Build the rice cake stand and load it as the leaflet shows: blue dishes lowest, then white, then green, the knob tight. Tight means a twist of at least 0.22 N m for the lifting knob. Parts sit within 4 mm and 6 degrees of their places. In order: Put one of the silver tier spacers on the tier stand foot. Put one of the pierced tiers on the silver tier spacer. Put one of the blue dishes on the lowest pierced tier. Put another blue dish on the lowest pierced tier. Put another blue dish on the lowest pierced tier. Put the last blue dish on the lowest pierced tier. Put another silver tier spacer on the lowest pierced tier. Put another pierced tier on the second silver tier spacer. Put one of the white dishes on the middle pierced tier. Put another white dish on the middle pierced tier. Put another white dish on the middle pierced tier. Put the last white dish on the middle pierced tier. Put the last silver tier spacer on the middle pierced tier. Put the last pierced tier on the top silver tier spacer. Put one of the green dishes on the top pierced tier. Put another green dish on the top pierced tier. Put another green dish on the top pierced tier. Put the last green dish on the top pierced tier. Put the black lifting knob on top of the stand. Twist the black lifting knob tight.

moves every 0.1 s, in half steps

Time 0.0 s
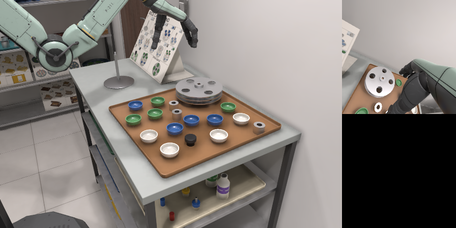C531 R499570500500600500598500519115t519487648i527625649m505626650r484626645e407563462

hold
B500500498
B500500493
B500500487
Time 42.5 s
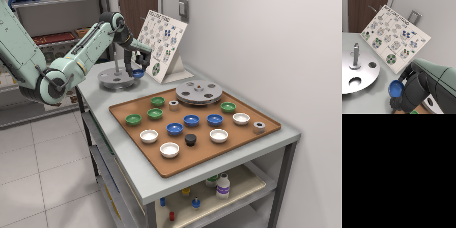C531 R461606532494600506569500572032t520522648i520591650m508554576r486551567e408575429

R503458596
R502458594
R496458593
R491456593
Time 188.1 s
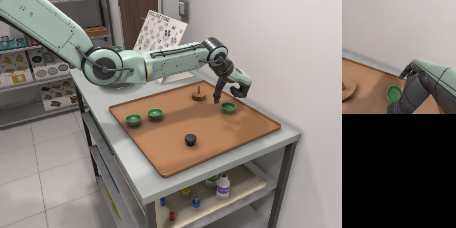C531 R551619486491597524594500535056t519505649i519607650m508552590r487548580e451558422

hold
hold
hold
hold
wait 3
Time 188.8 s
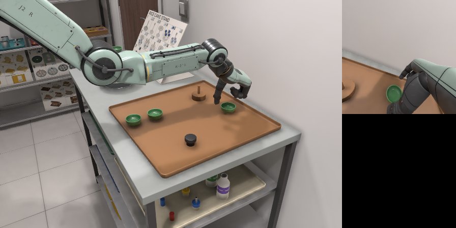C531 R551620485491597524594500535056t519505649i519607650m508552590r487548580e451558422

R500504500i500501500
R501518502t500503500i500498500
R500532503502498499500t500507500i500494500
R498536501t500510500i500491500
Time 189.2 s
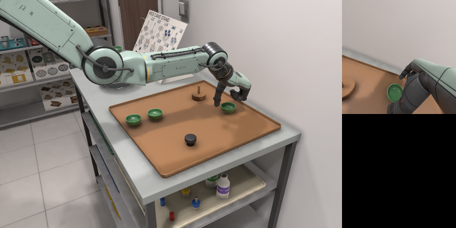C531 R551623486491597525593499536052t519507649i520605650m508552590r487548580e452557422

R500530500t500511500i500490500
R500516500t500510500i500490500
R500504500t500510500i500489500
Rt501500500i500498500
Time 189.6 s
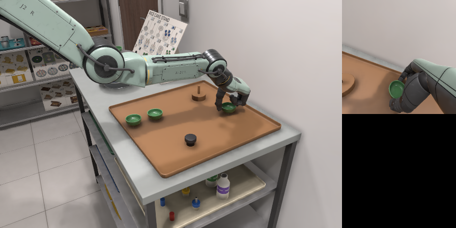C531 R551628486491596525593499536035t519519649i519593650m508552590r487548580e452557423

Rt501506499i501493499m500500498r500500498
Rt501513498i502487498m500500496r500500496
Rt501518497i502483497
Rm500500496r500500496
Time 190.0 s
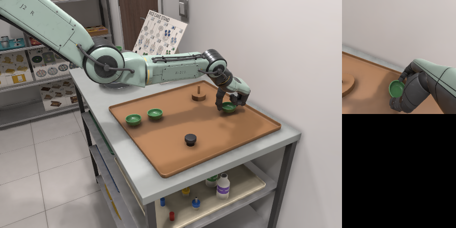C531 R551628486492596525593499536032t520521648i520591650m508552586r487548576e452557423

Rt501518497i502481497m500500496r500500497
Rm500500496r500500497
Rm500500496r500501497
hold
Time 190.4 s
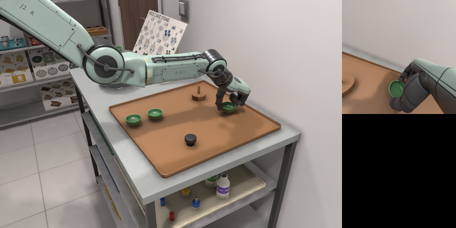C531 R551628486492596525593499536032t520521648i520591650m508552581r487548572e452557423

Rm500500496r500501497
R500496500
R498480501t500518497m500501497r500501497
R495462504
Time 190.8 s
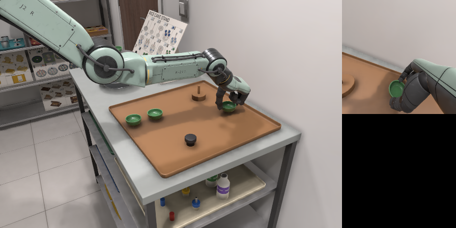C531 R551626486492596525593499536032t520521648i520591650m508553578r487550569e452557423

R481442515499496498500
R463430528m500501499r499502499
R443438544498494501500t501518497i502483497
R429452558500492503500
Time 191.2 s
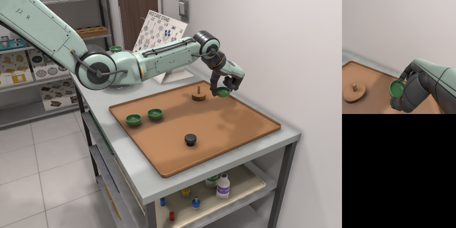C531 R546614490492597524593498537030t519522648i520589650m508554576r486551568e445562423

R421468565500492503500
R418476564498492501500t502516497i502484497
R418480564500492500500
R418482564501492502500t502515498i502485498
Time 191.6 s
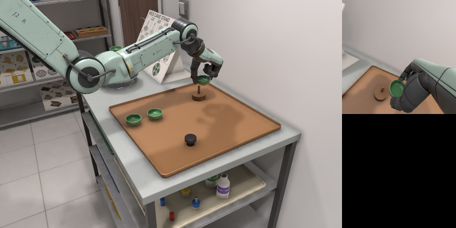C531 R528607504491597523590499543030t519522648i520589650m508554576r486552567e436566427

R417480566501490502500
R417480566500490503500
R418482567500490503500
R420482566500490500500t501513498i501487497
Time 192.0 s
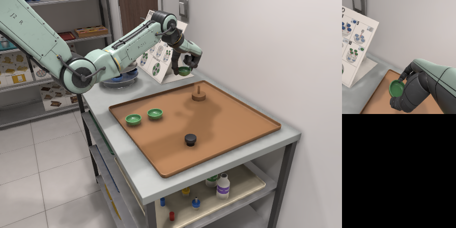C531 R510603518489597523587499549030t519522648i520589650m508554576r486552567e429568431

R418482564500490500500t501512498
R418480564500492500500i501488498
R418480564501492502500t501513498
R418480564501490502500t501515498i501486498
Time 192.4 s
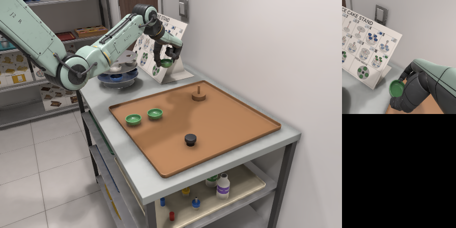C531 R489598534487597522584499555031t519522648i520589650m508554576r486552567e423568437

R418480564500490503500
R418480564498492501500
R418480564500492500500t501514498
R418480564501492502500
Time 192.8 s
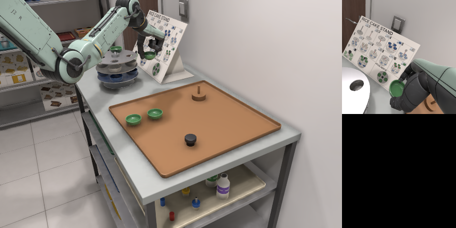C531 R473594547486597521580499560030t519522649i519589650m508554576r486552567e418566444

R420482563501492502500
R424484562500494500500t501512498i502487498
R432492553500496500500
R443498544500496500500
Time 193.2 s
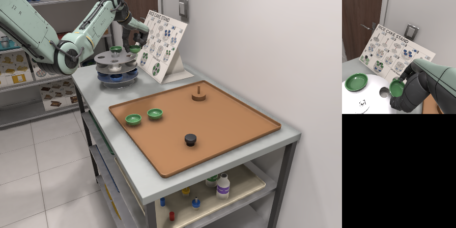C531 R454591562484597520577499564030t519522648i519589650m508554576r486552567e413563452

R463506528
R481508515501498502500
R492506506
hold
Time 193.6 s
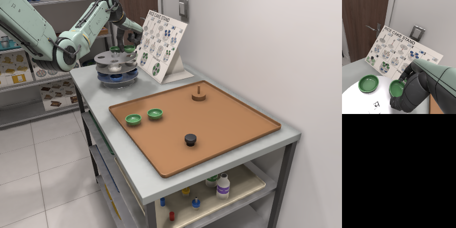C531 R449592566484597520576500565030t520522648i519589650m508554576r486552567e411562454

hold
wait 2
R502500499
hold
hold
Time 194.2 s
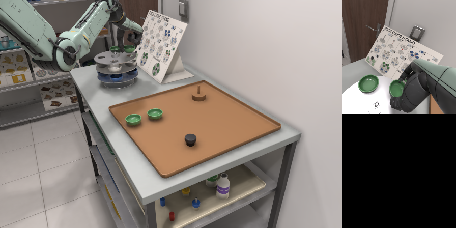C531 R449592566484597520576500565030t520522648i519589650m508554576r486552567e411562454

hold
R499508498
R497516497
R497518497
R499512498
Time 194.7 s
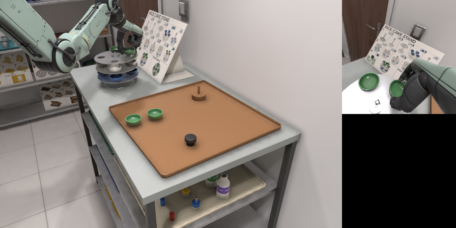C531 R449595566484597520576500565030t520522648i519589650m508554576r486552567e410562453

R500506500
R500502500t500513498
hold
hold
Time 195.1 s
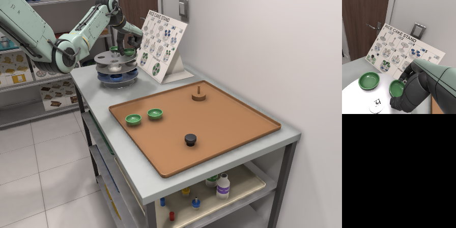C531 R449596566484597520576500565030t519522648i519590650m508554576r486552567e410562453

R500502500t500506499i501493499
Rt501500500i500499500
Rt501499500i500501500
hold
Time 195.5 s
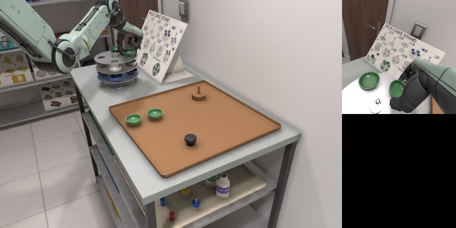C531 R449596566484597520576500565033t519521649i519591650m508554576r486552567e410562453

Rt500499500i500501500
Ri500501500
hold
R500486497t500496500i500504500m500500501r500500501
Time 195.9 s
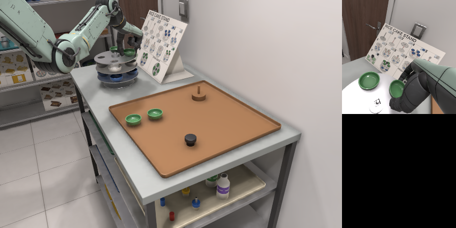C531 R449596566484597520576500565034t520520649i519592650m508554576r486552567e410563453

R502470496t500493500i500507500m500499506r500498505
R508470478500498500500t500489500i500511500m500498509r500499506
R516482453500496500500t500489500i500511500m500498509r500499506
R526500427500494500500t500491500i500509500m500500507r501499506
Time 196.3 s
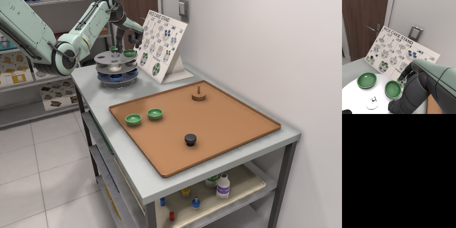C531 R450591561484597520575499566049t519509649i519603650m508552584r486551573e411564450

R533514411500494500500m500500505r501498505
R535524404500492500500r501498505
R535530404500492500500r500499503
R536532406498492501500
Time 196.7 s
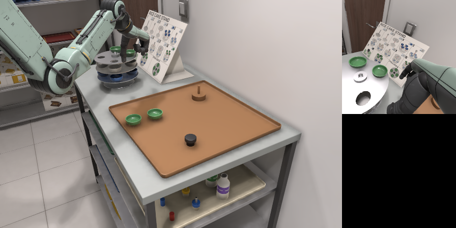C531 R458595540483597520572498570056t519504649i519608650m508552589r487548579e411572434

R536532406498490501500
R535532404498490501500
R535532404500490500500
R535530404500490500500
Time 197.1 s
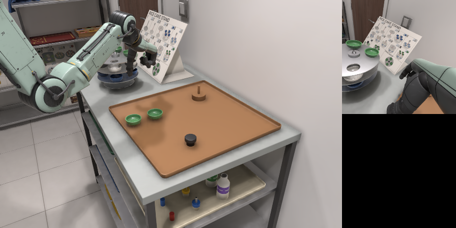C531 R466602519482597518566498575056t519504649i519608650m508552589r487548580e409577420

R534532405497492500500
R535532407497492500500
R535532407498492501500
R535532407500492500500
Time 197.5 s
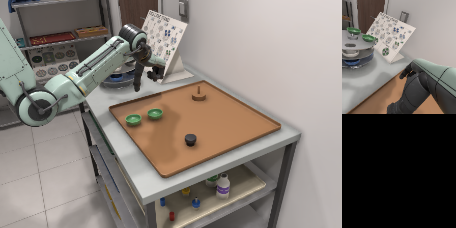C531 R473609498480597517561499579056t519504649i519608650m508552589r487548580e406580409

R535534410500492500500
R529534422498494501500
R523532437497496500500
R515528459
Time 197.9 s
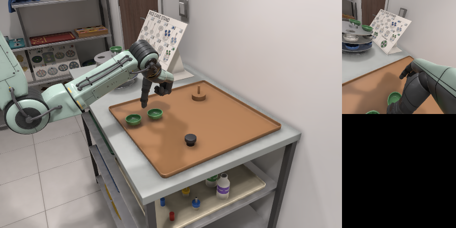C531 R480616481480597516557498582056t519504649i519608650m508552589r487548580e404581403

R508522478498498501500
R502512490
R500504497
R500502500499500498500
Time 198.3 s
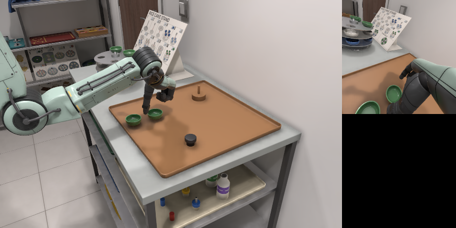C531 R481619478479597515556499583056t519504649i519608650m508552589r487548580e404581403

hold
hold
hold
hold
R498518501t500503500i500498500
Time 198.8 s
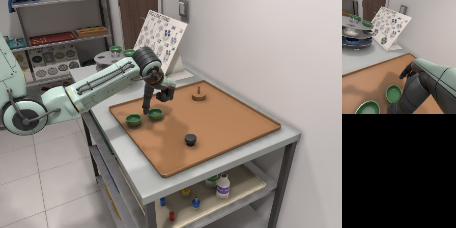C531 R481620478480597515556499583056t519504649i519608650m508552589r487548580e404581403

R498536501t500507500i500494500
R498538501501500502500t500510500i500491500
R500530500t500511500i500490500
R500516500t500511500i500489500
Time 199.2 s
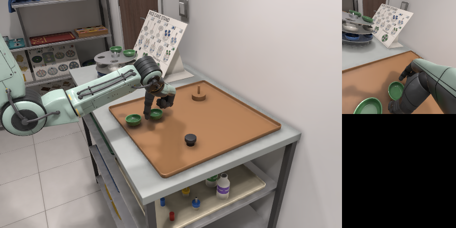C531 R480627478479596516556499583043t520514649i519599650m508552589r487548580e403581402

R500504500t500510500i500489500
Rt500501500i500498500
Rt500506499i501493499m500500498r500500498
Rt501513498i502486498m500500496r500500496
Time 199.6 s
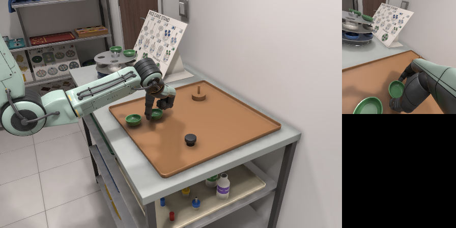C531 R480627478479596516556499583034t519519649i519593650m508552589r487548579e403581402

Rt501517497i502483497
Rm500500496r500500496
Rt502518497i502482497m500500496r500500497
Rm500500496r500500497
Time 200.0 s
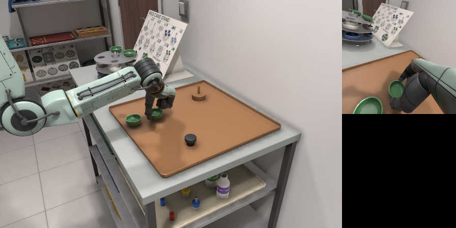C531 R480627478479596516556499583031t519521648i519591650m508552584r487549574e403581402

Rm500500496r500501497
R500496500
R500482500m500500496r500501497
R500462500
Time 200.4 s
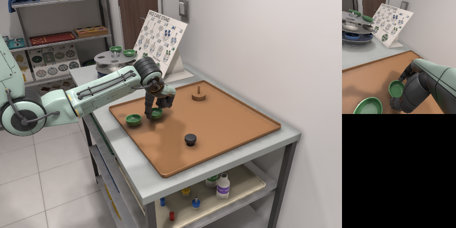C531 R480626478479596516556499583031t519521648i519591650m508552579r487550571e403581402

R500434500m500501497r500501497
R498412501
R498402504
R493400511m500501499r500501499
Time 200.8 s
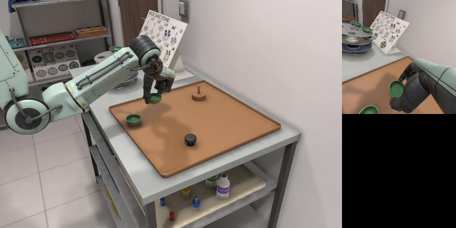C531 R480608478480597516557498582032t519521648i519591650m508553576r487551568e406580404

R482406525498500501500
R469414541
R456434560
R446458573
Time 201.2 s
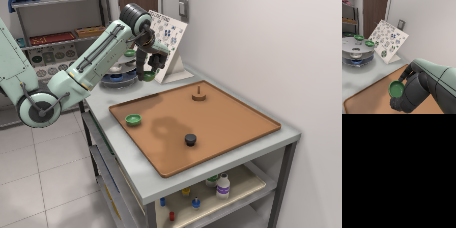C531 R474590487480597515557499582032t519521648i519591650m508554576r487551568e410579409

R439480581
R439492583
R439498583
R436498583
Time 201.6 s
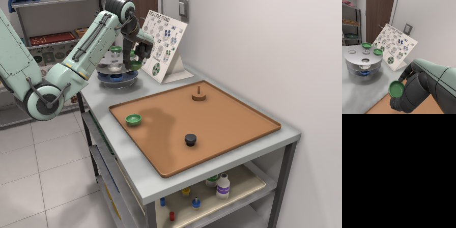C531 R460588505479597515557500582032t520521648i519591650m508554576r487551568e409578416

R438500582
R438500582
R439500583
R439500583
